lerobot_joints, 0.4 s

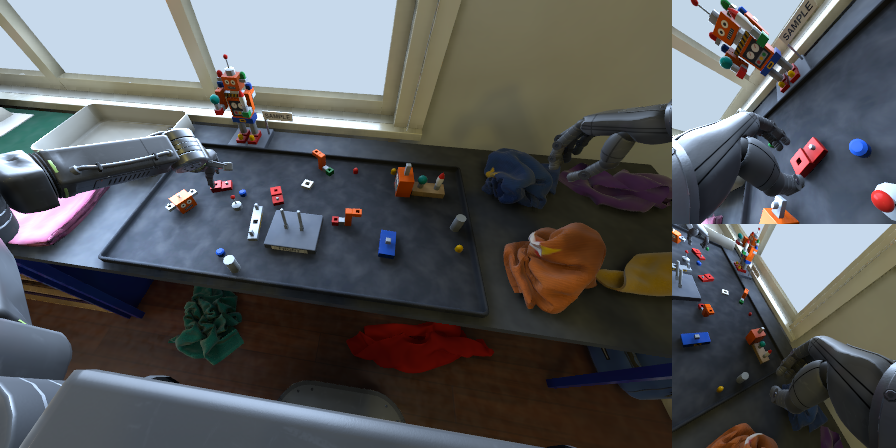R joints 118 79 -97 116 96 -68 11, 506 -297 287, 1 1 -100, 89 46 1, 17, tips 13 28 102, 18 55 104, 3 59 105, -10 60 102, -23 62 92. L joints 93 61 -113 88 46 -51 64, 632 422 62, 1 20 -98, -96 -28 -6, 42, tips 13 -12 104, 20 -66 105, 5 -67 105, -8 -33 55, -18 -33 50. Torso joints 607. Base. Camera 169 10 550, 58 9 -81, 14 -99 -1
{"right_j1.pos": 118.1, "right_j2.pos": 78.9, "right_j3.pos": -96.9, "right_j4.pos": 116.1, "right_j5.pos": 95.8, "right_j6.pos": -67.6, "right_j7.pos": 11.4, "right_grip.pos": 21, "right_thumb_x.pos": 13.4, "right_thumb_y.pos": 27.5, "right_thumb_z.pos": 102.5, "right_index_x.pos": 17.6, "right_index_y.pos": 55.1, "right_index_z.pos": 104.5, "right_middle_x.pos": 3.4, "right_middle_y.pos": 59.5, "right_middle_z.pos": 104.9, "right_ring_x.pos": -10.4, "right_ring_y.pos": 59.9, "right_ring_z.pos": 102.3, "right_little_x.pos": -23.0, "right_little_y.pos": 61.7, "right_little_z.pos": 91.9, "left_j1.pos": 93.1, "left_j2.pos": 60.9, "left_j3.pos": -113.1, "left_j4.pos": 87.6, "left_j5.pos": 46.5, "left_j6.pos": -51.1, "left_j7.pos": 63.6, "left_grip.pos": 52, "left_thumb_x.pos": 12.8, "left_thumb_y.pos": -12.3, "left_thumb_z.pos": 104.4, "left_index_x.pos": 19.5, "left_index_y.pos": -66.5, "left_index_z.pos": 105.4, "left_middle_x.pos": 5.2, "left_middle_y.pos": -66.8, "left_middle_z.pos": 104.9, "left_ring_x.pos": -8.5, "left_ring_y.pos": -33.4, "left_ring_z.pos": 55.1, "left_little_x.pos": -17.6, "left_little_y.pos": -33.2, "left_little_z.pos": 50.1, "t1.pos": 607.1, "forward.pos": 0.0, "left.pos": 0.0, "turn_left.pos": 0.0}

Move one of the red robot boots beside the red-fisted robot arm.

{"right_j1.pos": 116.9, "right_j2.pos": 82.2, "right_j3.pos": -96.3, "right_j4.pos": 114.9, "right_j5.pos": 98.2, "right_j6.pos": -68.2, "right_j7.pos": 4.5, "right_grip.pos": 35, "right_thumb_x.pos": 12.4, "right_thumb_y.pos": 18.5, "right_thumb_z.pos": 104.5, "right_index_x.pos": 17.6, "right_index_y.pos": 59.1, "right_index_z.pos": 105.5, "right_middle_x.pos": 3.4, "right_middle_y.pos": 59.5, "right_middle_z.pos": 105.9, "right_ring_x.pos": -10.4, "right_ring_y.pos": 59.8, "right_ring_z.pos": 102.3, "right_little_x.pos": -22.9, "right_little_y.pos": 61.5, "right_little_z.pos": 91.9, "left_j1.pos": 89.7, "left_j2.pos": 57.9, "left_j3.pos": -113.0, "left_j4.pos": 82.6, "left_j5.pos": 43.2, "left_j6.pos": -50.6, "left_j7.pos": 68.4, "left_grip.pos": 52, "left_thumb_x.pos": 13.0, "left_thumb_y.pos": -11.9, "left_thumb_z.pos": 104.4, "left_index_x.pos": 19.5, "left_index_y.pos": -66.7, "left_index_z.pos": 105.4, "left_middle_x.pos": 5.2, "left_middle_y.pos": -67.0, "left_middle_z.pos": 104.8, "left_ring_x.pos": -8.5, "left_ring_y.pos": -33.4, "left_ring_z.pos": 54.1, "left_little_x.pos": -17.3, "left_little_y.pos": -33.2, "left_little_z.pos": 50.3, "t1.pos": 607.2, "forward.pos": 0.0, "left.pos": 0.0, "turn_left.pos": 0.0}
